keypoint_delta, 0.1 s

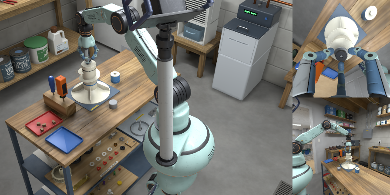R -290 1020 1597, 0 100 0, 90 0 -44, 42, tips 0 -29 146, 25 14 147, -25 15 146. Base. Camera 2045, 2 63 78, 100 -3 0

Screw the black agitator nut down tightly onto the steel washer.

R500500500498500472502500527t500500500i500501500m500500500 B500500500
